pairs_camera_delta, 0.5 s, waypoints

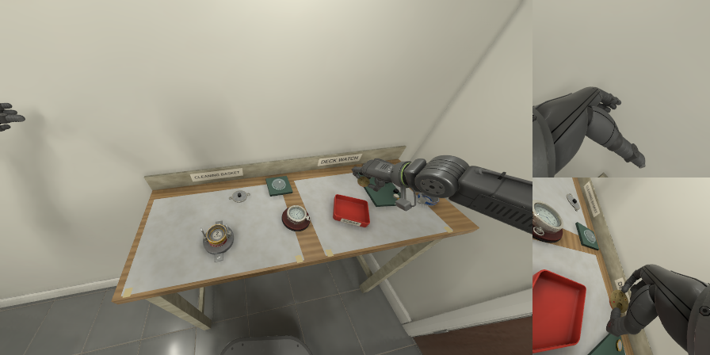R 307 13 563, 9 40 91, -68 -65 35, 19, tips 14 17 91, 14 60 92, 6 38 53, -8 36 47, -19 35 43. L -515 -130 358, 55 -40 74, 83 36 -43, 81, tips 13 10 103, 18 -89 104, 3 -90 105, -11 -90 102, -24 -88 86. Base. Camera 520, 0 -72 -69

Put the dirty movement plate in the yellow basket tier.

R: position x=-136 y=+26 z=-30 rotation rx=+9.8 ry=-9.0 rz=-1.6 grip=-15 thumb thumb_x=+1 thumb_y=+15 thumb_z=-6 index index_x=+3 index_y=-16 index_z=-8 middle middle_x=+0 middle_y=+0 middle_z=+0 ring ring_x=+0 ring_y=+0 ring_z=+0 little little_x=+0 little_y=+0 little_z=+1 | L: position x=+0 y=+0 z=+0 | base forward=+0 left=+0 turn_left=+0.0
